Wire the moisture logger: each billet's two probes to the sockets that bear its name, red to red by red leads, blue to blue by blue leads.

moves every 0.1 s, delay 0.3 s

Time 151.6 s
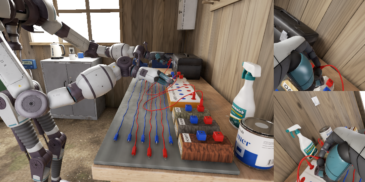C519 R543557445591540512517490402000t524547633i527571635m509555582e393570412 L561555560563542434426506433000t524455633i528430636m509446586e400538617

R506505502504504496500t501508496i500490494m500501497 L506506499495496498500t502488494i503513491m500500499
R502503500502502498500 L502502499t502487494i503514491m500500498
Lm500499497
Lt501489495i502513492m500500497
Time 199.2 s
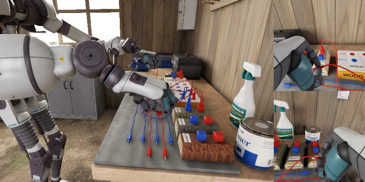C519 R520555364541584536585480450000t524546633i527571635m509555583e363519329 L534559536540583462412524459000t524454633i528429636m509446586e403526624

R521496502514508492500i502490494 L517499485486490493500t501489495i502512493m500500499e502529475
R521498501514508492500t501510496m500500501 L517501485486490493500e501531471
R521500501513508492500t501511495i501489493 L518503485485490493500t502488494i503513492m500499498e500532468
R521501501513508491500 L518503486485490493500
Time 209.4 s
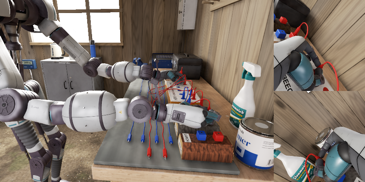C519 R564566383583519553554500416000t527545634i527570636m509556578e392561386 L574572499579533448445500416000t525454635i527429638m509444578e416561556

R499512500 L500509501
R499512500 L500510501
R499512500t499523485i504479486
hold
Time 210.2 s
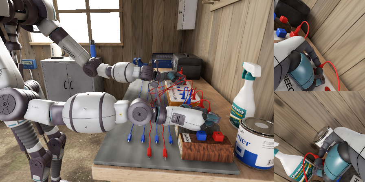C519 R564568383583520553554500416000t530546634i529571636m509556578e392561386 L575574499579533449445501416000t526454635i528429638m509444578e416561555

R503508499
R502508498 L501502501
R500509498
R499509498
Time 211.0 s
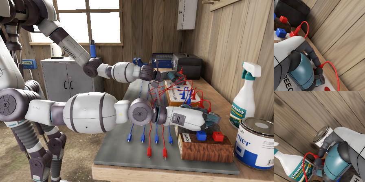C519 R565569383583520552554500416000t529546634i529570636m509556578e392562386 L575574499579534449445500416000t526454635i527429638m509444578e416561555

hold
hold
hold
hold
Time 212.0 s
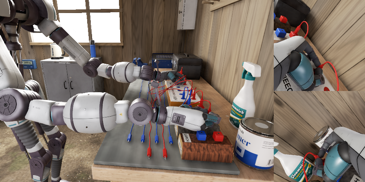C519 R565568383582520553554500416000t528546634i527571636m509556578e392561386 L575573499579533448445500416000t525454635i527430638m509444578e416561555

Rt500498500i501501500 Lt500501500
Lt500501500i500499500
Rt500496500i500503500 Lt500503500i500497500
Ri500504500 Lt500506499i500493499m500502504
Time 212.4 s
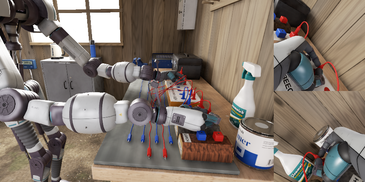C519 R564569384582521553554500416000t529544634i529572636m509556578e392561385 L575573500579534449445500416000t525456635i527428638m509444578e416561555

Lt499505499i499494498m500500507
Rt499499500m500499503 Lt499501499i499498498m500501513
Rt497499500i499501500m500498508 Li500501499m500499510
Rt496498500i498501500m500498509 Lt500500499i500501499m500500508
R499504499t496499499m500499509 L500503501m500499509
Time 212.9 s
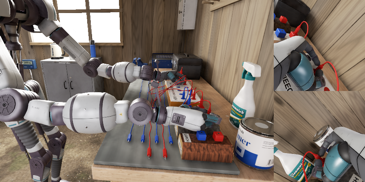C519 R564569384582521553554500416004t529541634i529576636m509556579e392561386 L575573499579534449445500416007t524461634i526422636m509445585e416561555

R496503497m500500507 L497502503m500500509
R492502495 L493500505
R487499491 L488496509m499500504e492504516
R483495488m500500501 L484491511m499500503e491504521
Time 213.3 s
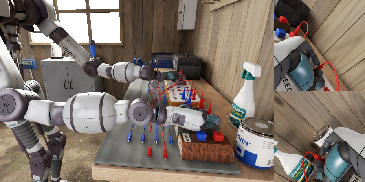C519 R564569384582521553554500416005t525540633i527577636m509554590e391561385 L575573500579534449445501416006t524460633i526423635m509445597e416561556

R483487489499499500500m500500501 L485483510501501500500m500500499
R484482493497498502500 L487477510503502501500m500501496
R483479494492496504500 L486473516507504503500m501501495
R479484494487494507500t500501500i500499499 L483475521512507506500t500498500i500501500m500500494e501481549
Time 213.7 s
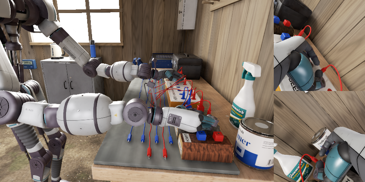C519 R559567380582522553554500416005t525540633i527577636m509554592e385563380 L569570503579534449445500416006t524460633i526423635m508445601e412562564

R477487494485493509500t500502500i500497499m500500499e482471449 L480478525515509507500m500500495e502475556
R476488495485493509500t500501500i500499500m500501500e483467450 L479481527515510507500t500499500e499472555
R475491495485493509500t500501500i500498500 L478486529515510507500t500499500i500501500e496471553
R474494496486492509500t499500500i500500501m500500501 L478488530515509507500t500497499i500503499m500500496e495469551
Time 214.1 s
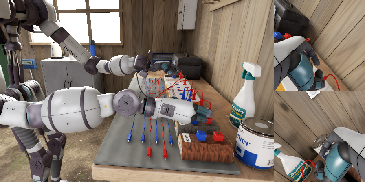C519 R550559377577535553559492420004t525540633i527576635m509554593e378555364 L563559511573545449440508421005t524460633i526424635m508446595e412556582

R475495496485492509500 L478490531515509507500t499500500i500501500m500499500e494468548
R475496496485493509500i500501500 L478492531515509507500t500501500m500500501e493467546
R475497497485493509500 L479495533515509507500i500499501e492466543
R475498498485492509500 L479496533515509507500
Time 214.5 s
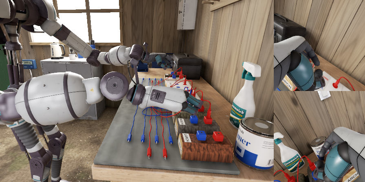C519 R538556375565558549569482430003t524541633i527575636m509554593e371542347 L551552525560565453428519434001t524457633i527426635m508446591e410543603

R475498498485492509500 L479497533515509507500
R475500498485493509500 L479499533515509507500
R475502498486493509500 L478501533515509507500
R475502498486493509500 L479501533515509507500
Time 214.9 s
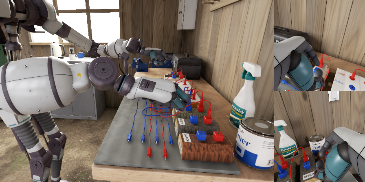C519 R527555373552575540578476442003t524541633i527576635m509554593e366529335 L541551539548579463418525448003t524459633i527425635m508446593e405530620

R476503498485493509500 L480503532515509507500e487468526
R476504499485493509500 L480505532515509507500
R477505500486493510500 L480506531514508507500
R477506500486493510500 L480508530514508507500
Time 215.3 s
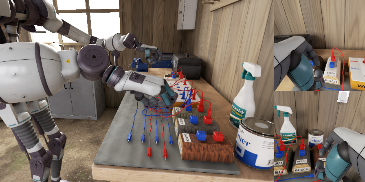C519 R517556372541587528585475454003t524541633i527576635m509554593e362519329 L532552552537589475411527464003t524459633i527425635m508446593e399517632

R478507499485494509500 L481509530515509507500
R478509500485494509500 L482510529515509507500
R479510500485493509500e500489496 L482513528515508507500
R481511500485493509500e501491497 L483515527515508507500
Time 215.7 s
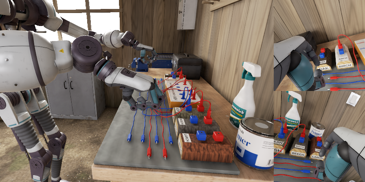C519 R504559371525596508593478470003t524541633i527576635m509554593e360513326 L522555568525597493404523483003t524459633i527425635m508446593e393507640

R482513501486494509500e503496499 L485519524515508507500
R483516501486494509500 L486522523514508507500
R485519500487494508500 L488526519511507505500
R488519501489495506500 L491526515509505503500
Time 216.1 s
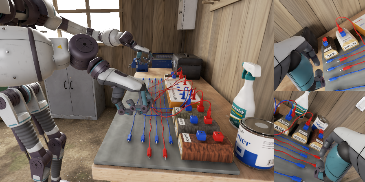C519 R495564370514598488597485483003t524541633i527576635m509554593e360510324 L514562580515598513401516500003t524459633i527425635m508446593e388502644

R492519501 L494524508505502502500
R497515500498499501500 L498516503
R499509499 L500508501
hold
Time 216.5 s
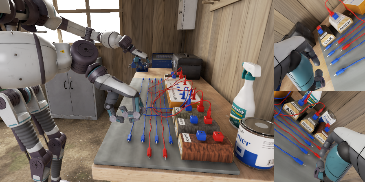C519 R490571370507596474599491492003t524541633i527576635m509554593e361512325 L510571587511596525401509509003t524459633i527425635m508446593e386502645

hold
hold
hold
L500501500
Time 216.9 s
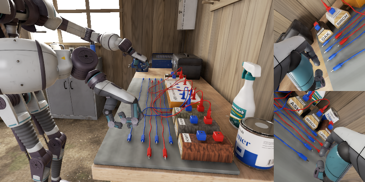C519 R489574370507596473599491492003t524541633i527576635m509554593e361512325 L509574588511596525401509509003t524459633i527425635m508446593e386503644

R500501500
L500501500
hold
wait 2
R501502502501500500500 L500503497500500501500
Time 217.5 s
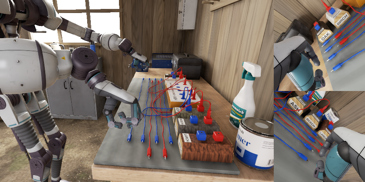C519 R489575370507596474599491492003t524541633i527576635m509554593e361512325 L509575588511596525401509509003t524459633i527425635m508446593e386503644

R502505505 L500506495499501501500
R504510508503500501500 L501511491497501501500
R505514511505500501500 L502515488496501501500
R506517512506500501500 L503518487495502502500e505506496
R505519511506500500500 L503519489494502502500e505505496
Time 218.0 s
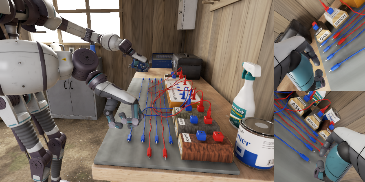C519 R490578373506597477599492492003t524541633i527576635m509554593e362514326 L510578585510597522401508510003t524459633i527425635m508446593e387504643

R504518509505500500500 L502518491494501501500
R502517506504500500500 L500518493496501501500
R501515504 L500515495
R501512502 L500512497
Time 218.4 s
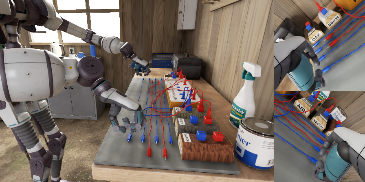C519 R493586377505599485599494491003t524541633i527576635m509554593e364519329 L511586580508599514401507511003t524459633i527425635m508446593e389507641

R501508501 L500509499
R500505500 L500506500
hold
hold
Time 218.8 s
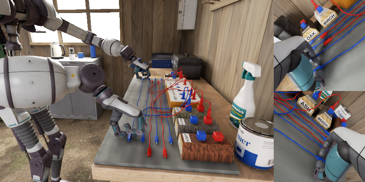C519 R493590378505599486599494491003t524541633i527576635m509554593e364521330 L511591579508599514401506512003t524459633i527425635m508446593e390510640

Rt500503500i500497500 Lt500496500i500503500
Rt500505500i500495500 Lt500495500i500505500
hold
Ri500496501 Lt500501501i500501501
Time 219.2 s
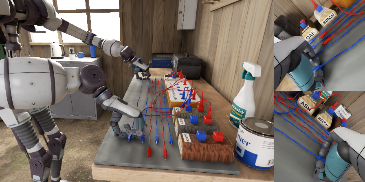C519 R493590378505599486599493491003t524542633i527575635m509554593e364521330 L511591579508599513401507512003t524459633i527425635m508446593e390510640

Rt500500499i500499500m500500499 Lt500500499i500501499m500500499
Rt501502499i501498499m500500496 Lt500498499i500502499m500500496
Rt501502498
Rt501503499i501497499m500500496 Lt500497499m500500496
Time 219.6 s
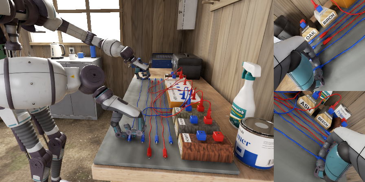C519 R493590378506599486599493491000t524544633i527572635m509554593e364521330 L511591579508599513401506512000t524456633i527428635m508446592e390510640

Rm500500496 Lm500500496
Rm500500496 Lm500500496
Rm500500496 Lm500500496
hold
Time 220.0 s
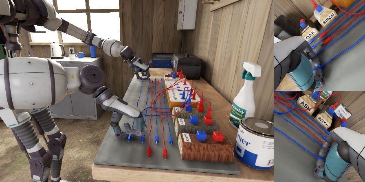C519 R493590378505599486599493491000t524545633i528572635m509554587e364521330 L511591579508599513401506512000t524456633i527428634m508446587e390510640

Ri500497499m500500501 Lm500500501
Lm500500503
R500500500m500500503 L500500500t501498499
R500498500 L500498500m500500503
R500494500m500500502 L500494500i501503499
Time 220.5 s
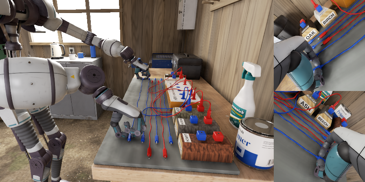C519 R493590378505599486599493491000t524545633i527572635m509554585e364521330 L511591579508599513401506512000t524456633i527428634m508446585e390510640

R500487500 L500487497
R501480500e502489496 L500480493t500497499
R503473498503501499500 L501474487497498499500i500503499
R506467496508504496500 L503469481492495497500t500496499i500504499m500500499
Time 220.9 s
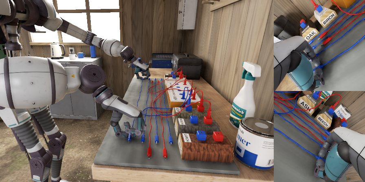C519 R493587378505599486599493491000t524545633i527572635m509554588e364520330 L511588578508599513401506512000t525455632i527429635m508446588e390509641

R508468496512507494500 L505469477488492495500t501496499i501505498
R510471495513508492500 L507472475485491494500t501495498i501506497e501501499
R511475494514508492500 L508477475485491494500t501494498m500500498e502504498
R512478494514507492500t500504499i500496499 L510480476485491494500i501507497e503508496
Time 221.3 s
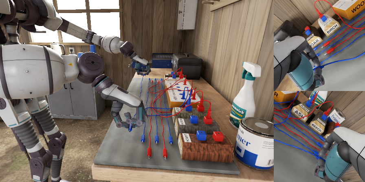C519 R495576378509599493599490487000t524545633i527572635m509554588e363515327 L512577572511599506401510506000t524455632i527429635m508446588e390508641

R514481493514508492500t501504498 L510484475485490494500t501493497i501507496
R515482493514508492500t501505498i501495498m500500499 L511484475485490494500t501492497i502508496m500500499
R514485493514508492500t501506498i501494497m500500498 L511488476485490494500
R515487494514508492500m500500497 L512490476485491493500t501491496i502509495
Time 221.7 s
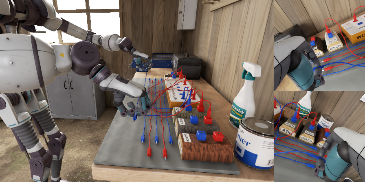C519 R500565376520597512595483473000t524545633i527572635m509554588e359514325 L516567560520597486402519489000t525454633i527429635m509446586e391511639

R515489494514508492500i501493496m500500497 L512491476485491493500i501510495
R516490493514508492500t501507497i502492496m500500497 L513492476485490494500t501490495i501510494
R516491493514508491500m500501497 L513494476485490494500
R516494494513508491500t501508496i502491495m500501497e499513506 L513496477485490493500t501489495i502511494m500499499e504529479
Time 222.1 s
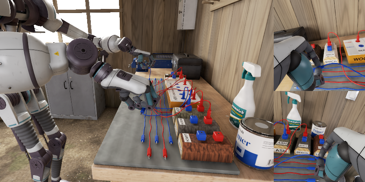C519 R508557374535588531588481456000t524546633i527571635m509554585e358516326 L523560547534588467408523468000t525454633i528429635m509446585e393520634

R517495495513508492500t501509496e501516508 L513498477485490493500
R517495494514508492500i501490495 L514498478485490493500t502488494i503512493
R517498494514508492500t501510495m500500499 L514501479485490494500
R517500494514508492500i502489494 L515501479485490493500t502487493i503513492m500500499
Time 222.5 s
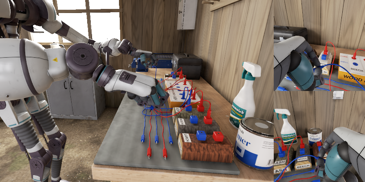C519 R516553371549576543579481442000t525546633i528571635m509555582e358521329 L529557537548575454417522449000t524454633i527429636m509445585e395533625

R518500495514508492500t501511495 L515503480486490493500
R518503495513509492500i502488493 L515505481486490493500i501514491
R518504496513509491500t501512494i502488493m500500501 L516507482485490493500e498534458
R518507497514508491500i503487493 L516510484485490494500t501486492i500515491m500500499e497533456
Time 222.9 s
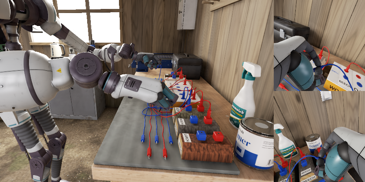C519 R523551369561561551571486431000t524546633i527571636m509555581e359532335 L535557528560561447426517435000t525454633i530429635m509445584e395548611

R518509497513508492500t502513493i503487492 L516510487486490494500e496531455
R516513497512508493500i503486491m500500501 L515514489487491494500t502484491i501516490m500500498e495528456
R513511498510507494500 L513512492489492495500e496521463
R509509500507505496500 L508510496493494496500
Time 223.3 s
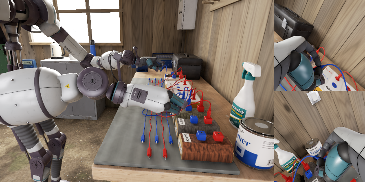C519 R532552368573542554561494421000t524547633i528571636m509555582e362547347 L543559521572543445437508423000t525454633i528429635m509445583e395562592

R505506501t502514492i502485490 L504506499496497498500t503483491i504517489m500500499
R501503501501501499500t502515492i502484490m500500499 Lt502486493i503514492m500499498
Rt501511494i501487492m500500497 Lt501490495i502511494m500499497
Rt500509496i500490494 Lt501491495i502510494
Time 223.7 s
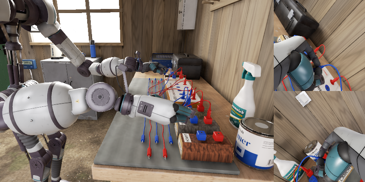C519 R537557367580530552555501416000t525547633i529571636m509555582e365556357 L548563518580530447445500417000t525454633i527429635m509445581e393568581

Rm500501497
hold
hold
hold
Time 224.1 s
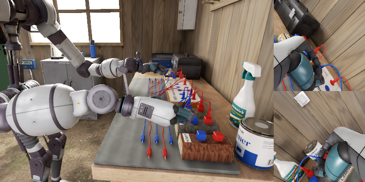C519 R537557367580530552554501416000t524547633i527571636m509555580e365556358 L548563518580530447445500416000t525454633i527429635m509444579e393568581

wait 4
R503499503 L503499497
R507499508 L507498493500500499500
R512499514500500499500 L513498486
R517500519501500498500 L517499480499499499500
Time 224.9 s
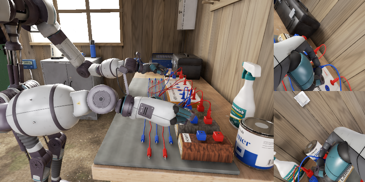C519 R537557367580530552554501416000t524546633i527571636m509556579e366556358 L548563518580530447445500416000t525454633i527429635m509444579e394568580

R520499523501500498500 L520499477498499498500e517499474
R521501524501500498500 L522500476498500497500t501490495i502511493
R521503525502501497500 L522502476498500497500
R520506524503501496500e518511529 L521505477498500496500
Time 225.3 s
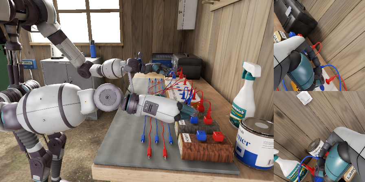C519 R544556375581527552554500416000t524546633i527571636m509556579e372560366 L555562510581527448446500416000t525454633i527429635m509444579e400568571

R517511519503500495500t501510495i502488493e515510527 L518510481497499495500t502487494i503514492
R514513513502500494500t501509496i502489494e511509525 L515513486497499495500t502485492i503516490
R508513508502500496500t501510495i502488493e506507519 L508513491498500497500t503483491i504518489
R503509503i502489493e502504510 L502510497t502481489i503519487
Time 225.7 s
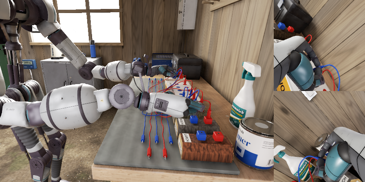C519 R552558384582522553554500416000t524546633i527571636m509556579e380564377 L564564501582522447445500416000t525454633i527429635m509444579e405568558

R499507501t501509496e500503505 L499508501
R499508500e499502503 L499508501t502485492i502516490m500500499
R500507500e499502503 L500507500t502489495i503512493m500499498
R501504500e500501502 L501505500t501491496i501510494m500500499
